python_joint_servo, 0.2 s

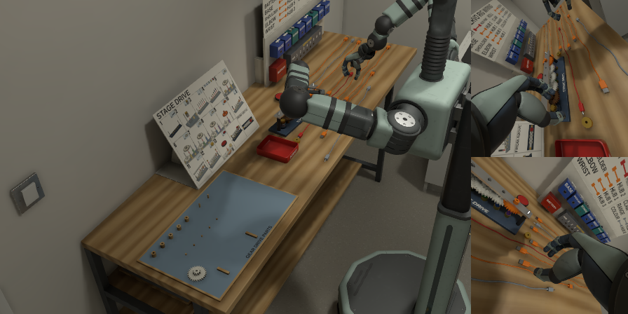R joints 163 40 5 137 40 17 -4, 421 -325 138, 0 0 -100, 94 -34 0, 34, tips 13 16 104, 20 63 106, 5 63 105, -8 34 55. L joints 107 25 77 100 46 -4 -72, 495 -22 138, 0 0 -100, -46 89 0, 36, tips 13 -15 104, 20 -64 105, 6 -64 105, -9 -34 56. Torso joints 744. Base. Camera -241 1445 1203, 46 -64 -62, -84 -53 -7
right.servo_j([2.853, 0.690, 0.090, 2.390, 0.692, 0.300, -0.068])
right.gripper.move(0.034)
right.move_thumb(0.013, 0.016, 0.104)
right.move_index(0.020, 0.063, 0.106)
right.move_middle(0.005, 0.063, 0.105)
right.move_ring(-0.008, 0.034, 0.055)
left.servo_j([1.873, 0.429, 1.351, 1.744, 0.802, -0.075, -1.253])
left.gripper.move(0.036)
left.move_thumb(0.013, -0.015, 0.104)
left.move_index(0.020, -0.064, 0.105)
left.move_middle(0.006, -0.064, 0.105)
left.move_ring(-0.009, -0.034, 0.056)
torso.move(0.744)
base.move(0.000, 0.000, 0.000)

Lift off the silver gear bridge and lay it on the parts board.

right.servo_j([2.854, 0.693, 0.088, 2.390, 0.691, 0.300, -0.071])
right.move_thumb(0.013, 0.015, 0.104)
right.move_index(0.020, 0.063, 0.105)
right.move_middle(0.005, 0.062, 0.105)
left.servo_j([1.861, 0.352, 1.411, 1.696, 0.892, 0.022, -1.099])
left.gripper.move(0.042)
left.move_thumb(0.013, -0.012, 0.104)
left.move_index(0.020, -0.066, 0.105)
left.move_middle(0.006, -0.067, 0.105)
left.move_ring(-0.009, -0.034, 0.055)
